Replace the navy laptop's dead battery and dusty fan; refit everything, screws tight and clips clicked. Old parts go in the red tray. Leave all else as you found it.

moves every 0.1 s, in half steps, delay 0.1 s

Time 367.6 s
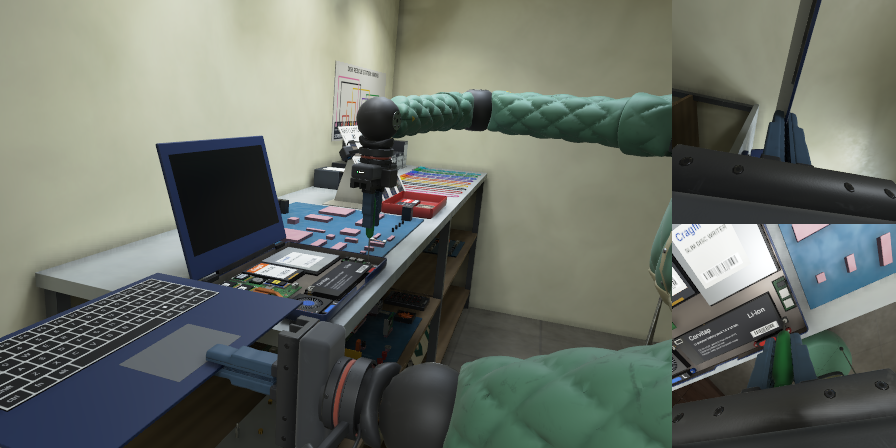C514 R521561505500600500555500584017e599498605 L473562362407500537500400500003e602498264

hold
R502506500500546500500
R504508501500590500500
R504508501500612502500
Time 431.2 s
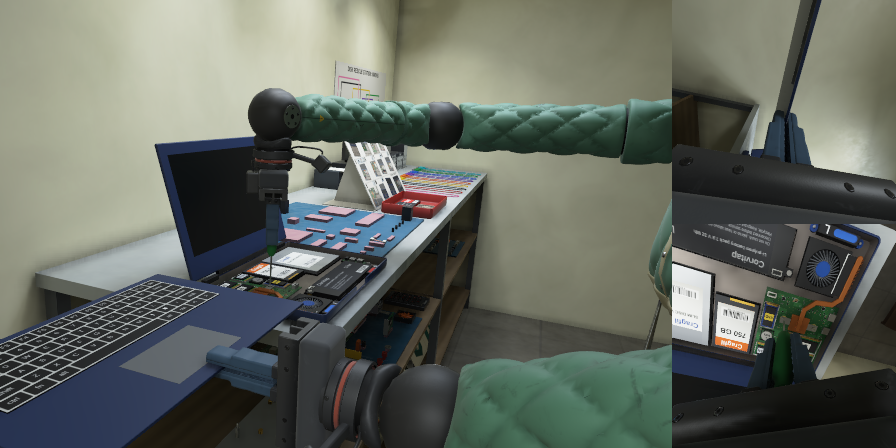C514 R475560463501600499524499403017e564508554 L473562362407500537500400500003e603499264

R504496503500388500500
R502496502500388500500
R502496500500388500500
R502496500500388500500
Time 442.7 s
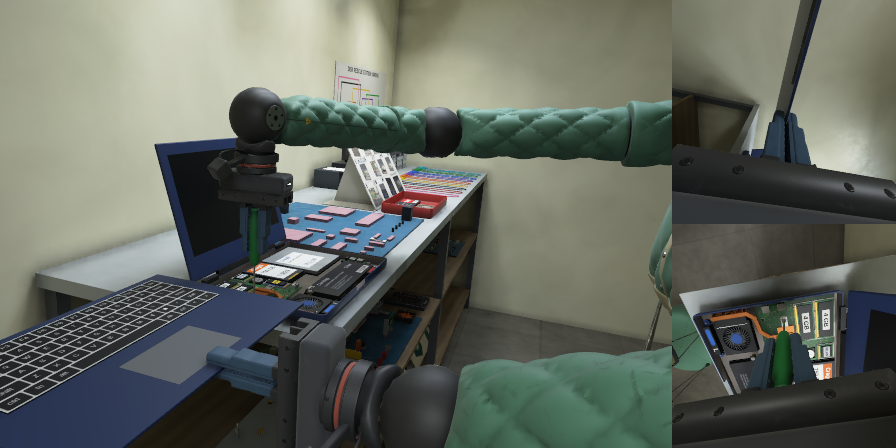C514 R470560450500600500407500536017e560511540 L473562362407500537500400500003e603499264

hold
R502494500
R502490500500492502500
R504490501500456502500
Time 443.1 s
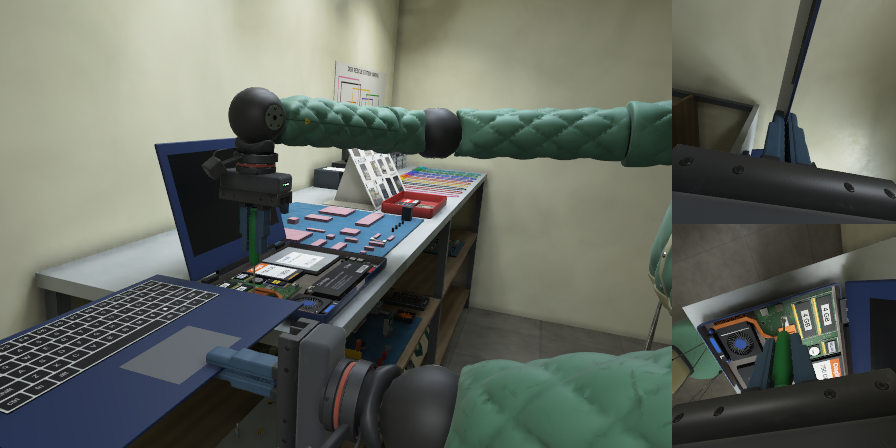C514 R470560450500600500409500543017e560511539 L473562362407500537500400500003e603499264

R506492501500414500500
R506494501500392500500
R504496501500388500500
R504498501500386502500e493504481
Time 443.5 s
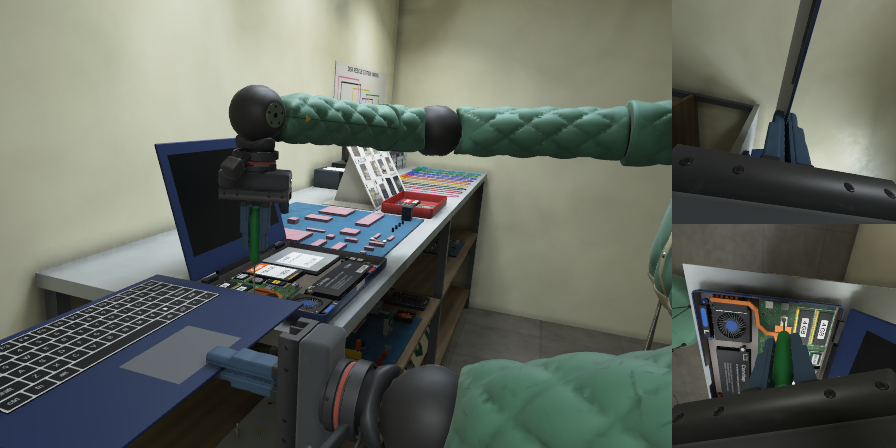C514 R470559450500600500400500494017e560510540 L473562362407500537500400500003e603499264

R504496501500388500500
R504496501500388500500
R504494503500390502500
R504496503500386502500
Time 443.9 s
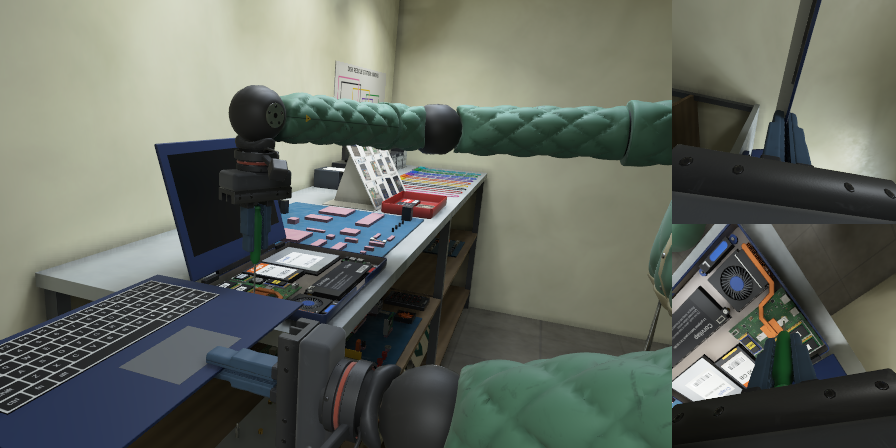C514 R470560449501600500435500424017e560509540 L473562362407500537500400500003e603499264

R504496503500386500500
R502496500500390500500
R502496500500386500500
R504496503500386500500
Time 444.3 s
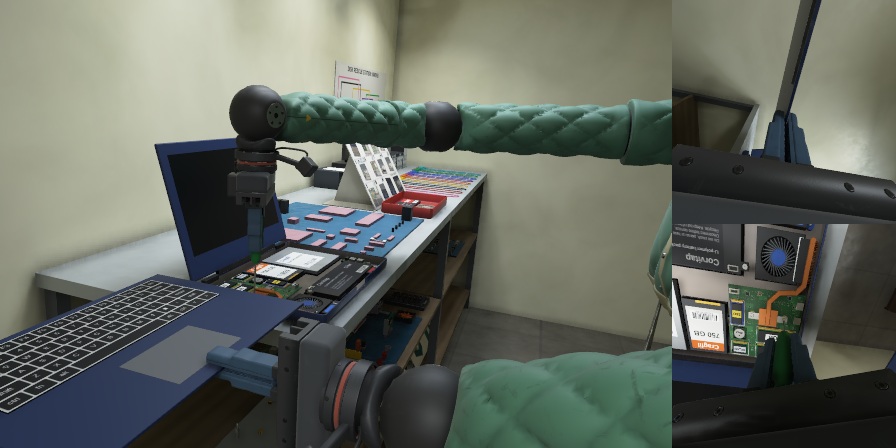C514 R470560450500600500510500400017e560508540 L473562362407500537500400500003e603499264

R504496503500388500500
R504496503498388500500
R502496502500390500500
R502498502500390500500
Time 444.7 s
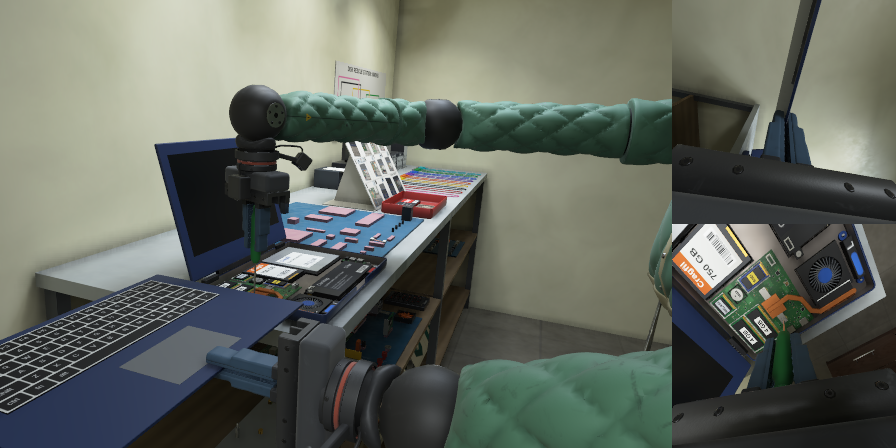C514 R470559450501600500580500439017e560506540 L473562362407500537500400500003e603499264

R502496500500388500500
R502496500500386500500
R502496500500386500500
R504496503500386500500
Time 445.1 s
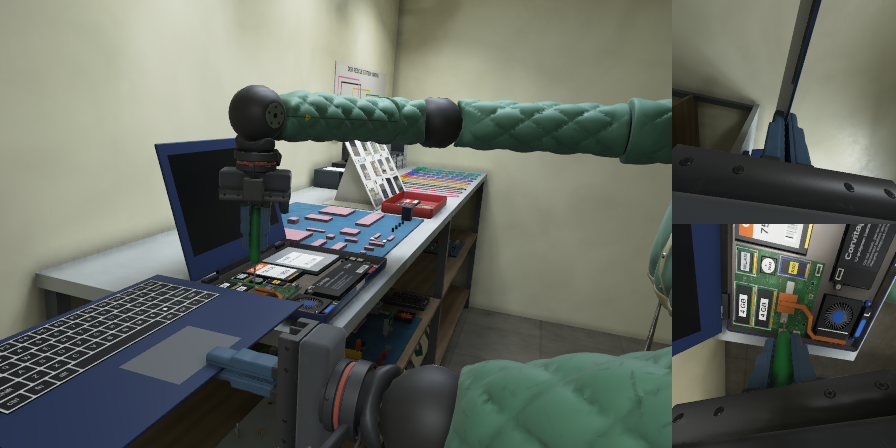C514 R470560450500600501599500514017e560505540 L473562362407500537500400500003e603499264

R504496503500390500500
R502496500500388500500
R502496500500388500500
R502496500500386500500
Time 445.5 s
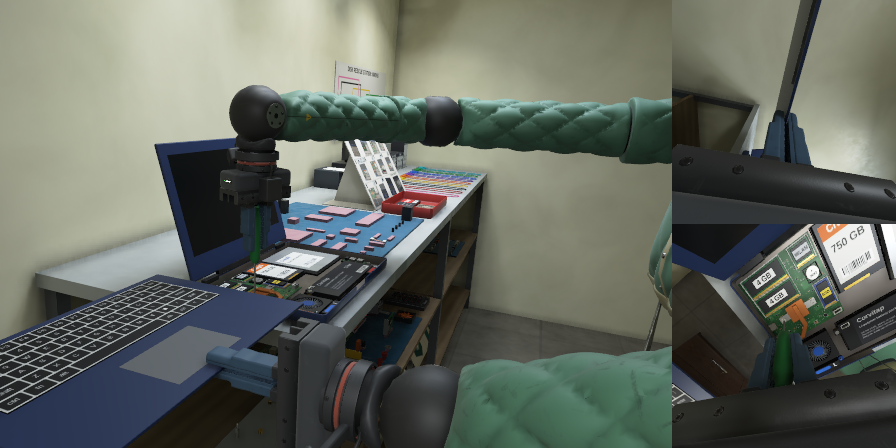C514 R470560450500600501559500581017e560505540 L473562362407500537500400500003e603499264

R502496500500388500500
R502496500500388500500e494514479
R502496500500386500500
R504500501500408500500
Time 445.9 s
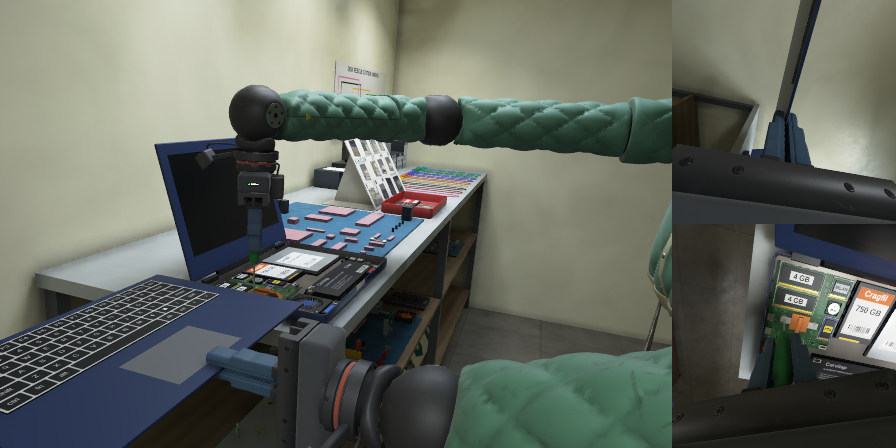C514 R470560450500600500492499600017e560504540 L473562362407500537500400500003e603500264

R504502501500452500500
R504506501500506500500
R502502502500560500500
R502500502500598500500
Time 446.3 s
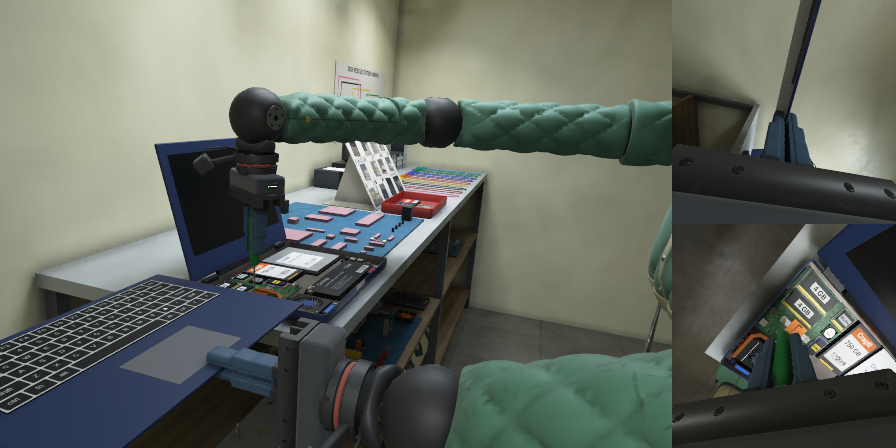C514 R470560450500600500446500584017e560505540 L473562362407500537500400500003e603500264

R504500503500612500500
R504500503500616500500
R504500503500616500500
R504500501500614500500
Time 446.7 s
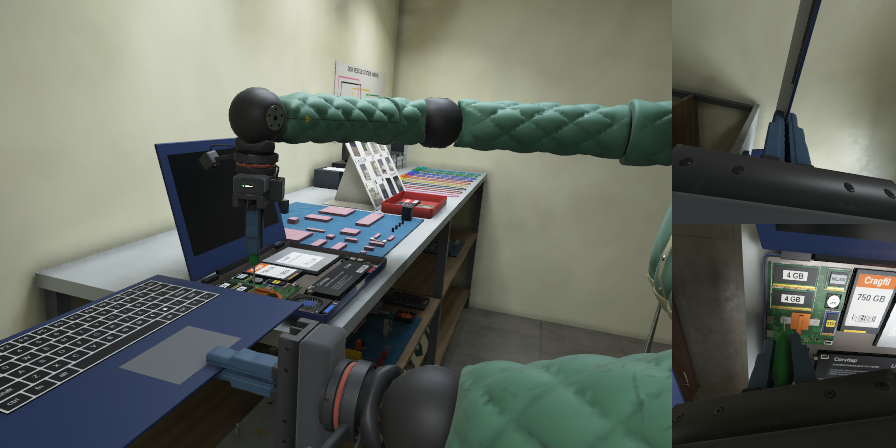C514 R470560450500600500517500599017e560506540 L473562362407500537500400500003e603500264

R504500501500612500500
R504500501500612500500
R504500501500614500500e497518481
R506500501500616500500 Le485502504
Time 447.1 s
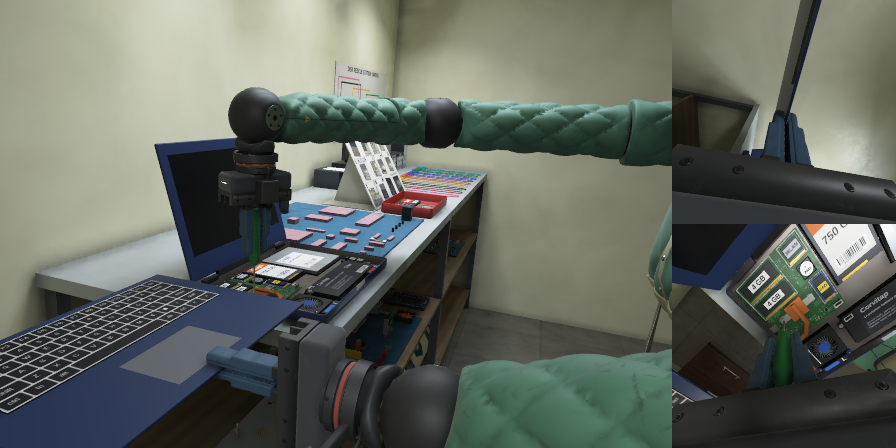C514 R470560450500600500582499557017e560506540 L473562362407500537500400500003e603500264

R506500501500616500500
R506500501500612500500
R504500499500612500500
R504500499500614500500
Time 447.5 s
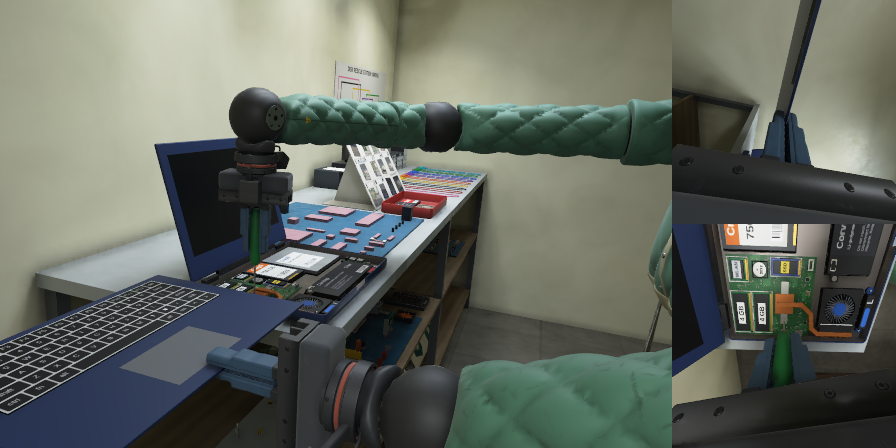C514 R470561450500600500598500478017e560508540 L473562362407500537500400500003e603500264

R504500499500614500500
R504500501498614500500
R504500501498612500500
R502500498500612500500
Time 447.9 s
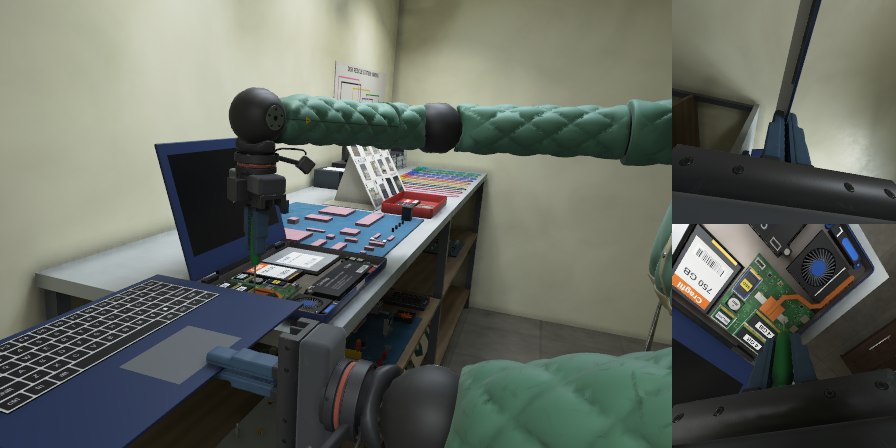C514 R470561450501600500552500414017e560509540 L473562362407500537500400500003e603500264

R502500498500612500500
R502500498500616500500
R502500500500616502500
R502500500500616502500
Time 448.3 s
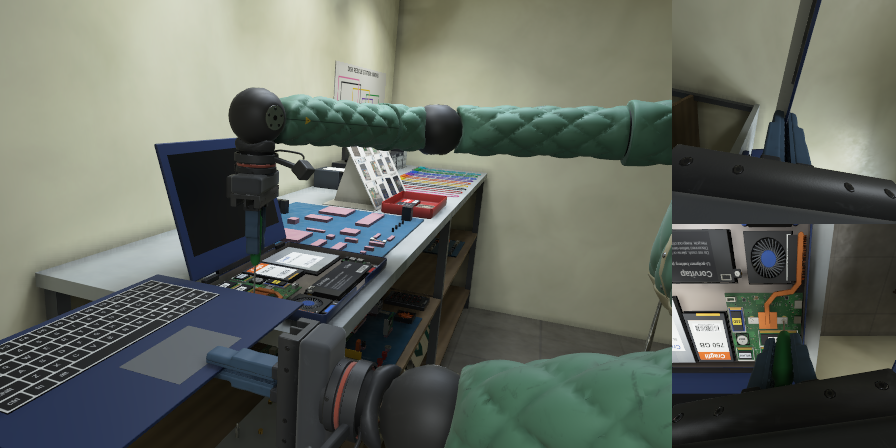C514 R470561450501600500475500403017e560510540 L473562362407500537500400500003e603500264

R502500500500612502500
R502500500500612502500
R502500500500614500500
R502500500500614502500
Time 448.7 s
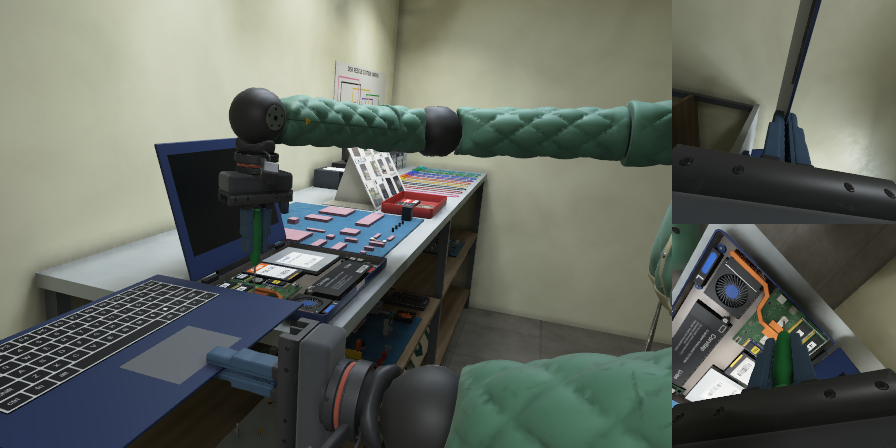C514 R470561449500600500412500452017e560511539 L473562362407500537500400500003e603500264

R502500500500614502500
R502500502500612502500
R502498502498578500500
R502498502500534500500
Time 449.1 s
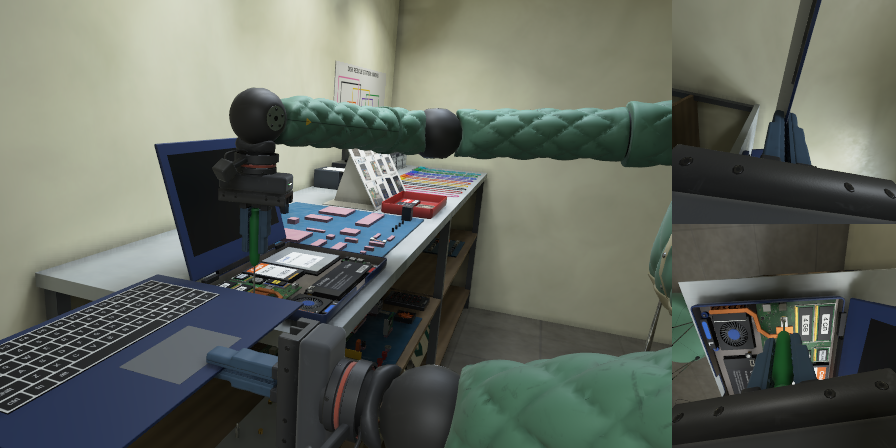C514 R470561449500600500404500530017e560512539 L473562362407500537500400500003e603500264

hold
hold
R502494500
R502492500500494502500
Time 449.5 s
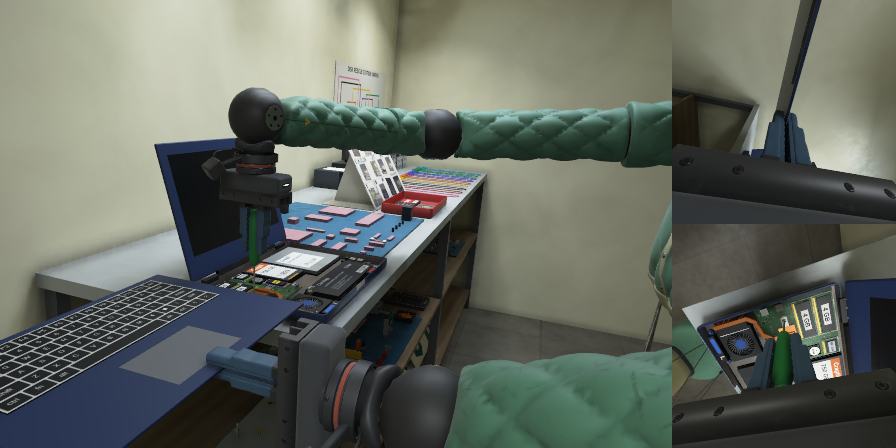C514 R470561450500600500410500544017e560512539 L473562362407500537500400500003e603500264

R504490501500456502500
R504492501500414500500
R504494501500390500500
R504496501500390500500
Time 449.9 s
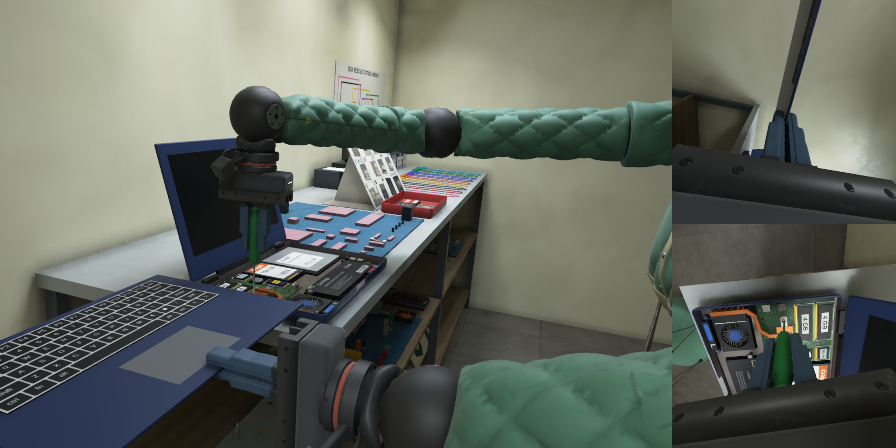C514 R470560450500600500401500514017e560511540 L473562362407500537500400500003e603499264

R506496501500388500500
R504496501500388500500
R504498503500386500500e495510481
R504496503500386500500
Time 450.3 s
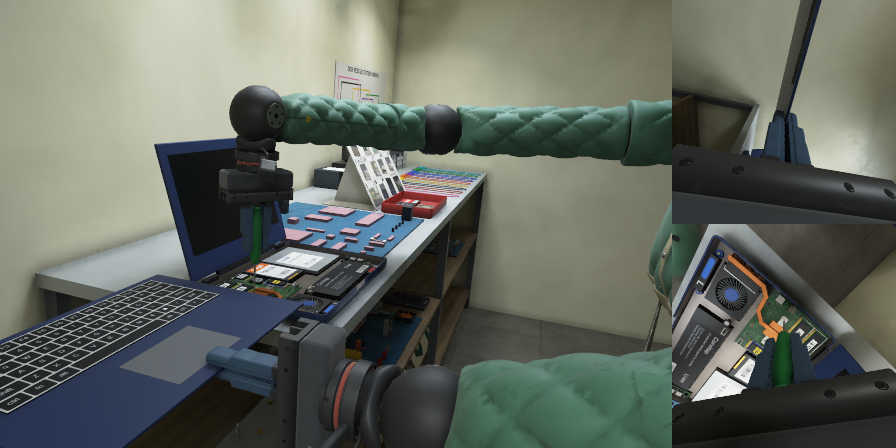C514 R470560449500600500421500439017e560509540 L473562362407500537500400500003e603499264

R504496503500386500500
R504496503500386500500
R504496501500388500500
R504496501498388500500
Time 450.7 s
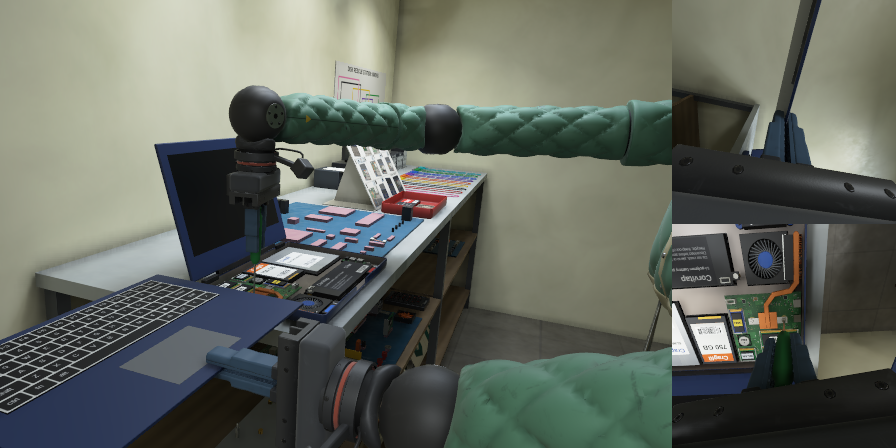C514 R470560450501600500490500401017e560509540 L473562362407500537500400500003e603499264

R502496502498388500500
R502496502500386500500
R502496502500388502500
R504496501500386500500
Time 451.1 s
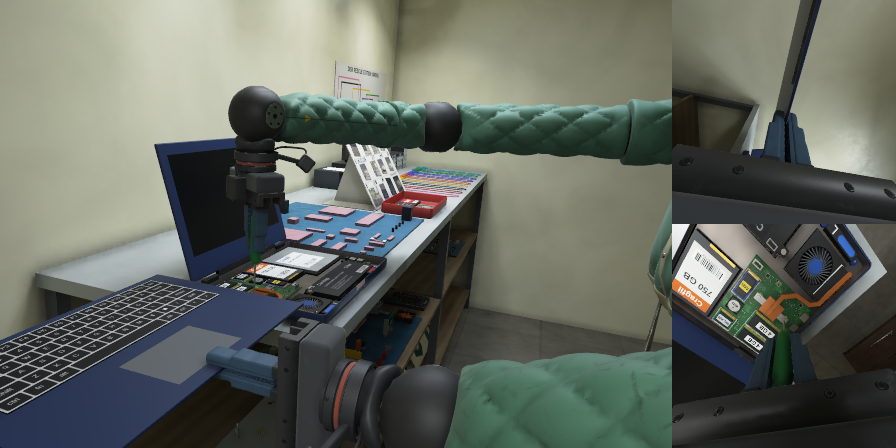C514 R470560450501600500564500423017e560508540 L473562362407500537500400500003e603499264

R504496503500390500500
R502496500500388500500
R502496502498388500500
R502496502500386500500
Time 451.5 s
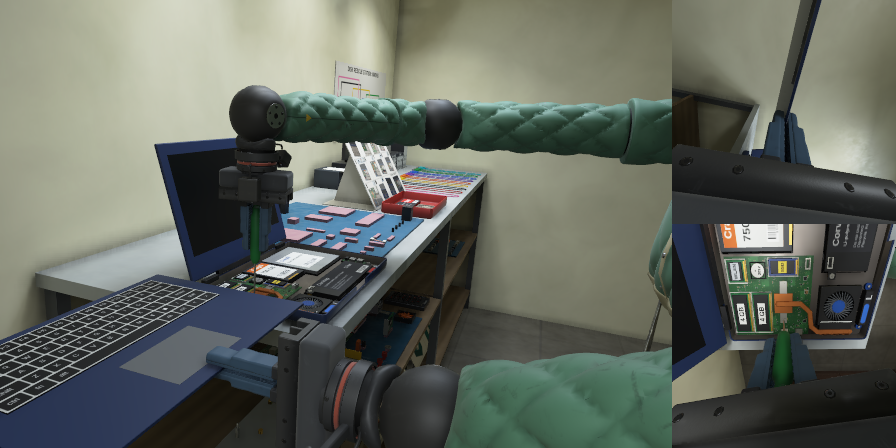C514 R470560450500600501600500494017e560506540 L473562362407500537500400500003e603499264

R502496502500388500500
R502496500500386500500
R502496500500386500500
R504496501500388500500
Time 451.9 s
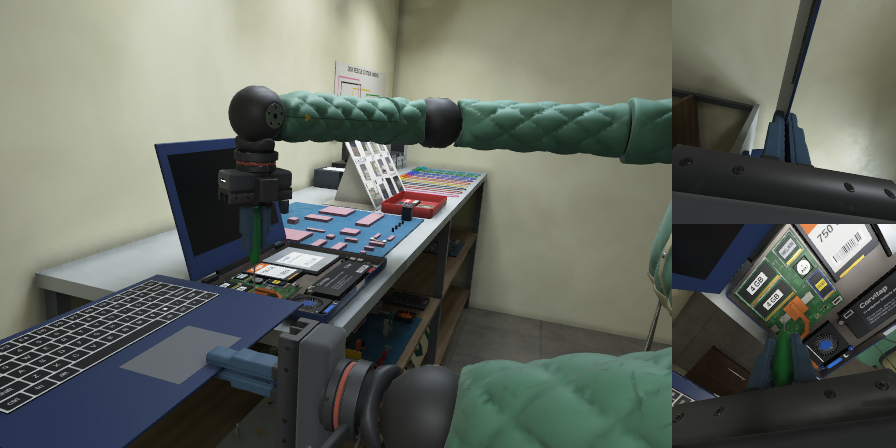C514 R470560450500600500573500568017e560505540 L473562362407500537500400500003e603500264

R504496501500386500500
R502496500500386500500
R502496500500390500500
R502496500500388500500
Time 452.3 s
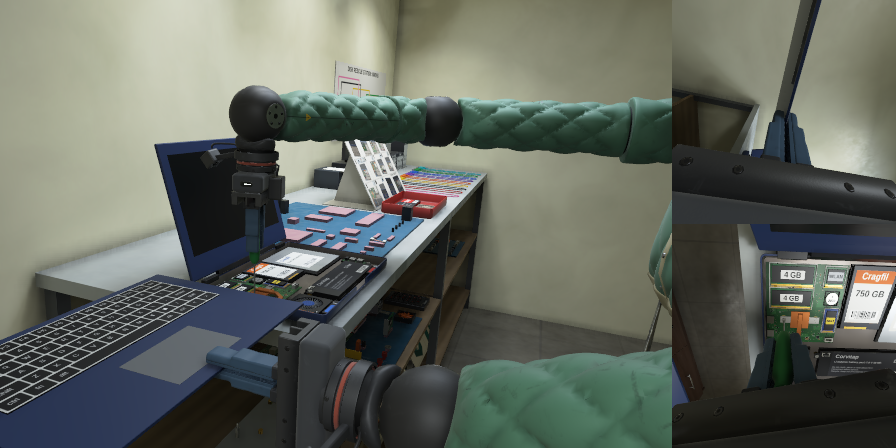C514 R470560450500600500501500600017e560505540 L473562362407500537500400500003e603499264

R504498501500408500500
R504504501500450500500
R502506500500506500500
R502502500500562500500
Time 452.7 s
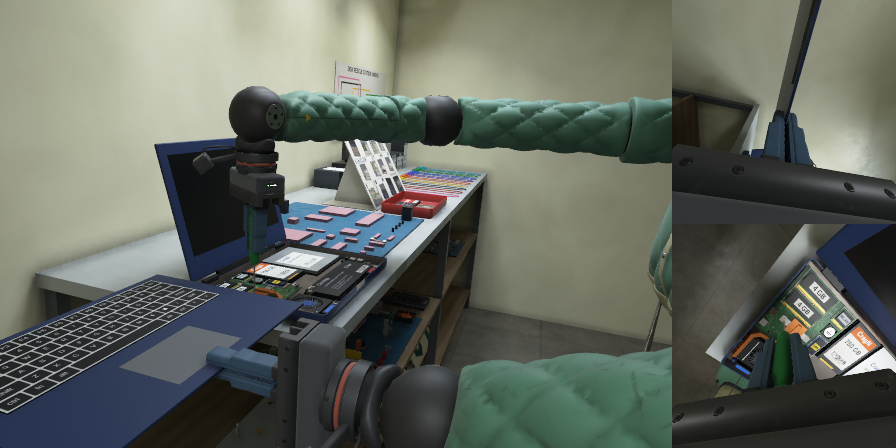C514 R470560450500600500443500582017e560505540 L473562362407500537500400500003e603499264

R504500503500598502500e495518483
R504500503500612502500
R504500503500614500500
R504500503500614500500
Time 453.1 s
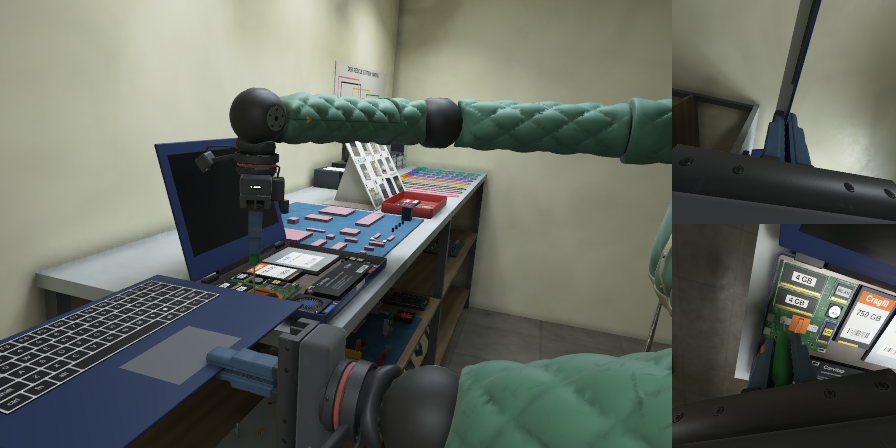C514 R470561450499600501497499600017e560506540 L473562362407500537500400500003e603500264

R504500501500616500500
R504500501500616500500
R504500501500614500500
R504500501500616500500
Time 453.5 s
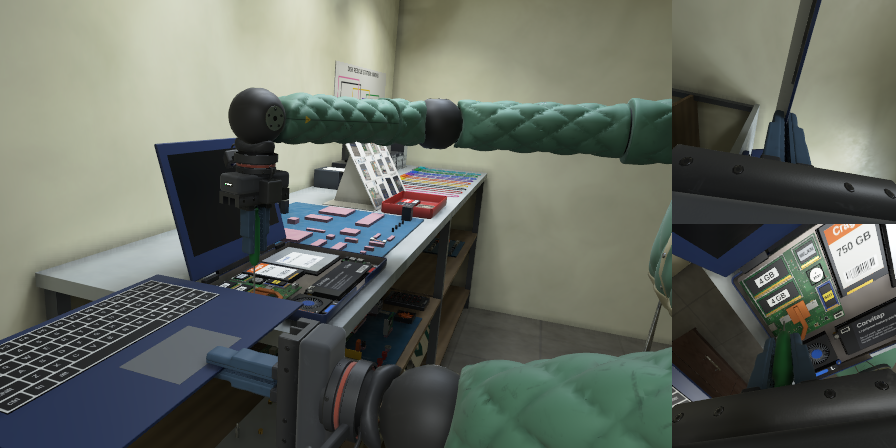C514 R470561450500600501569499572017e560506540 L473562362407500537500400500003e603500264

R504500501500614502500
R506500501500614502500
R504500501498614502500
R504500501498616500500
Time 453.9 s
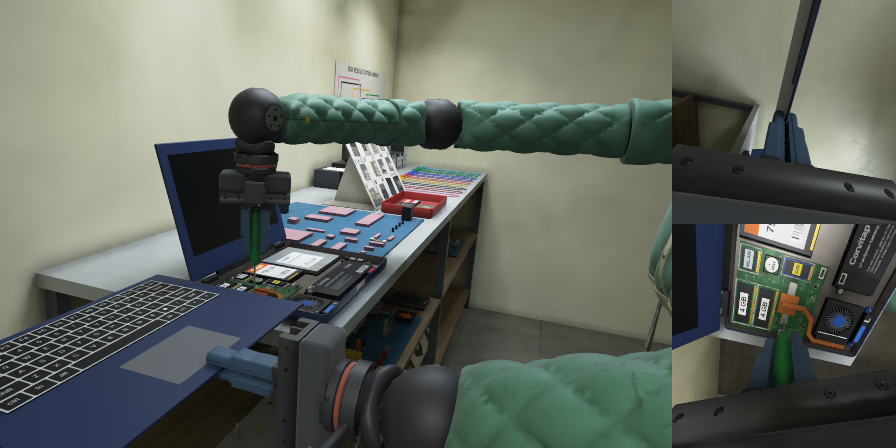C514 R470561450500600501600500500017e560506540 L473562362407500537500400500003e603500264

R504500501500618500500e497524481
R504500499500618500500
R504500499500616500500
R504500499498616500500
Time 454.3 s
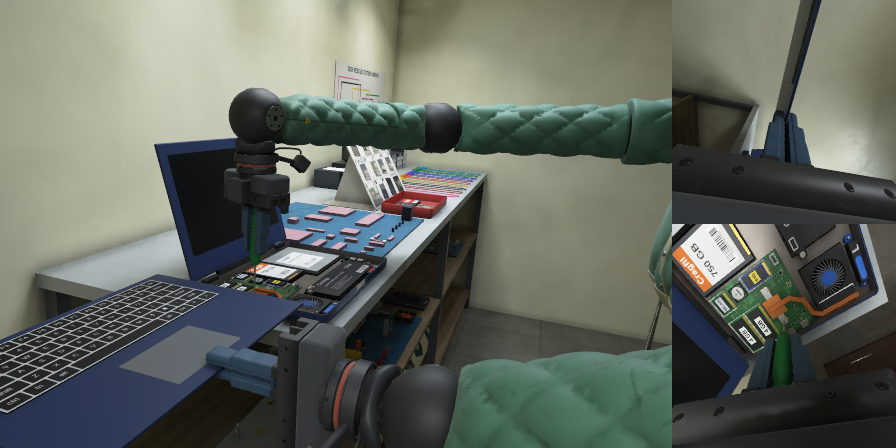C514 R470561450501600501569500427017e560509540 L473562362407500537500400500003e603499264

R504500499500614502500
R502500498500612500500
R502500500500616500500
R502500500498616502500
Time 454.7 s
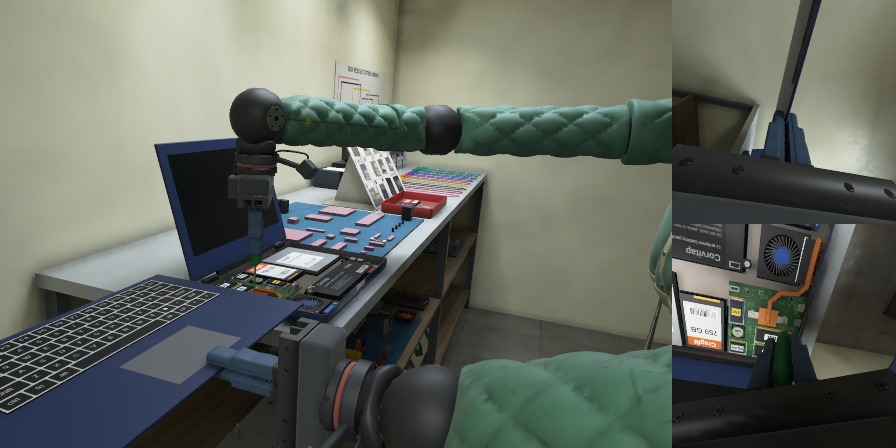C514 R470561450500600500495500400017e560510539 L473562362407500537500400500003e603499264

R502500500500614502500
R502500500500616502500
R502500500500614500500
R502500500500612502500
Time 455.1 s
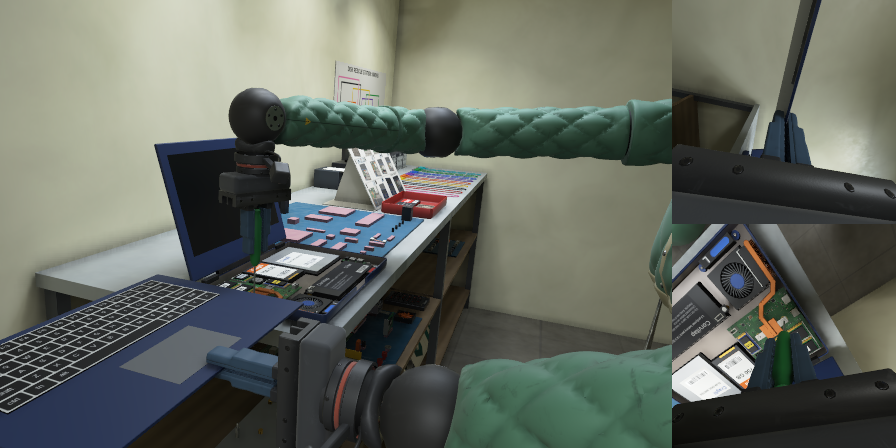C514 R470561450500600500424500435017e560511539 L473562362407500537500400500003e603499264

R502500500500612502500
R502500500500614502500
R502500502498612500500
R502500502498578500500
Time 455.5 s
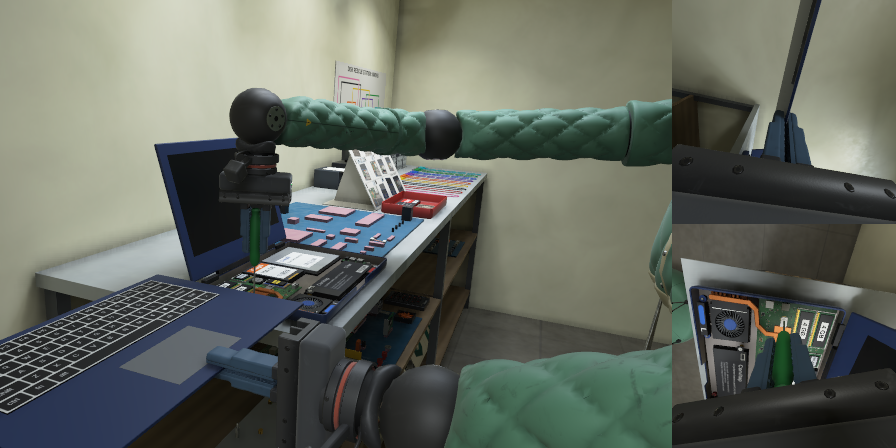C514 R470561449500600500400500510017e560513539 L473562362407500537500400500003e602499264

R502500500500538500500
hold
hold
R504496501
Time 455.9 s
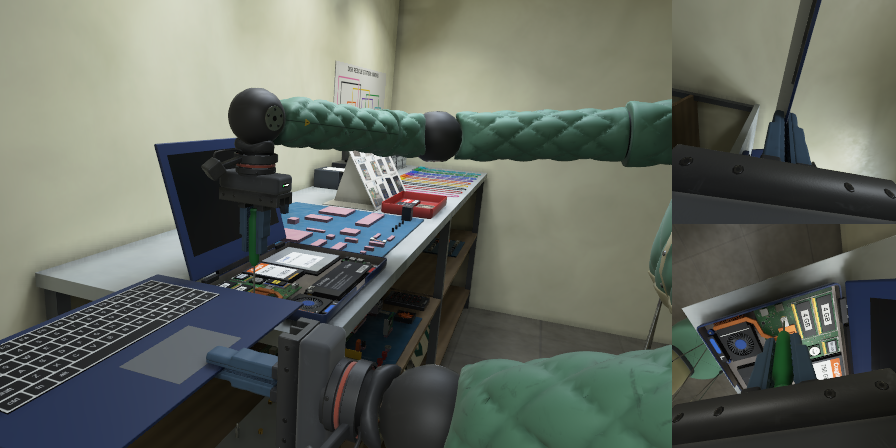C514 R470561450500600500410500543017e560513539 L473562362407500537500400500003e603499264

R504492501500492502500
R504492501500456502500
R504494501500416500500
R504494501500394500500
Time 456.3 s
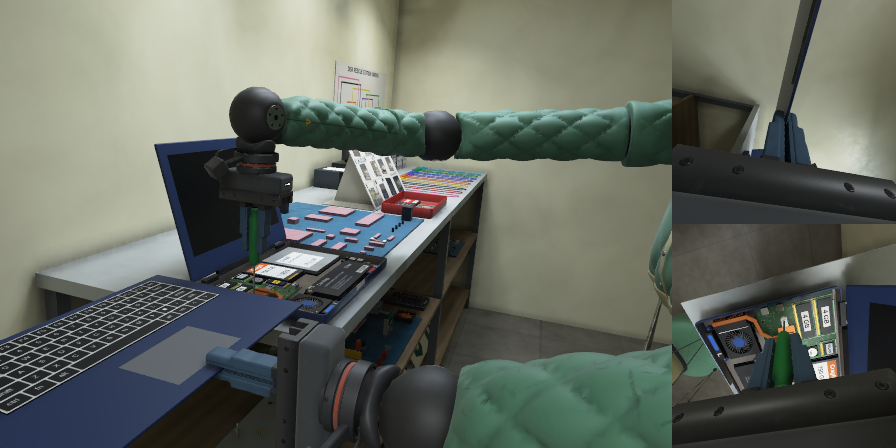C514 R470560449499600500405499531017e560513539 L473562362407500537500400500003e603499264

R504494501500388500500
R504496503500388500500
R504496503500388500500
R504496503500386500500
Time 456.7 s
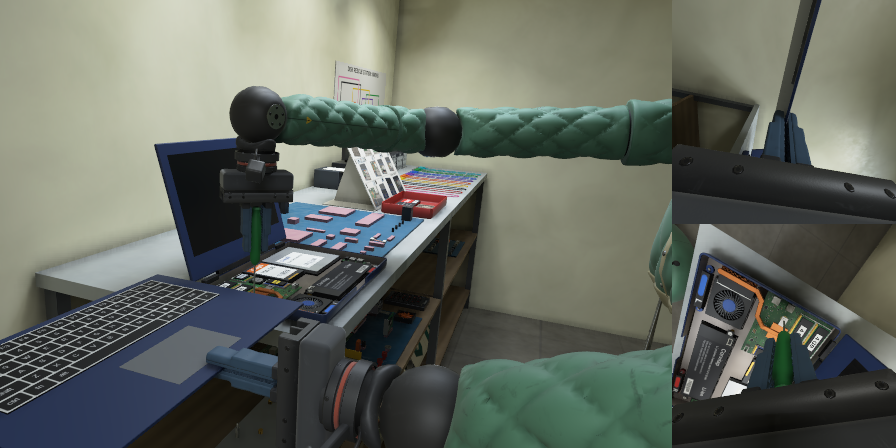C514 R470560449500600500410500456017e560511540 L473562362407500537500400500003e603499264

R504496501500388500500
R504498501500386500500e495508481
R504496501498388500500
R504496503498388500500
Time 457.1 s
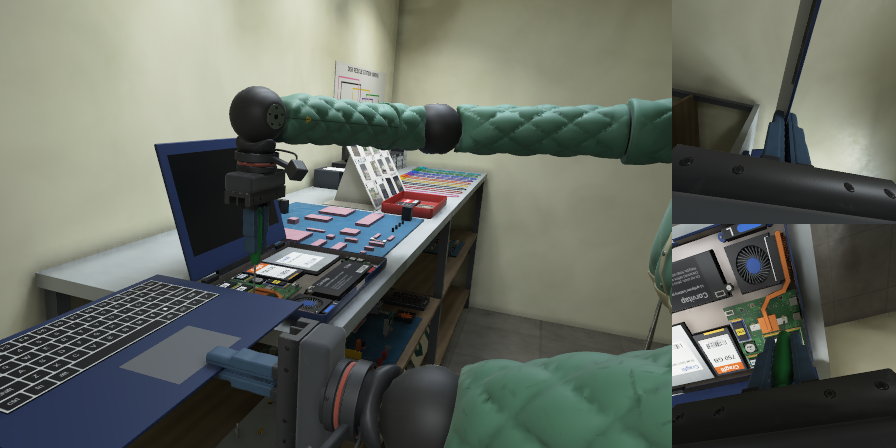C514 R470560450500600500470500405017e560509540 L473562362407500537500400500003e603499264

R501494504500388500500
R504496503500388500500
R502496500500388500500
R502496500500388502500
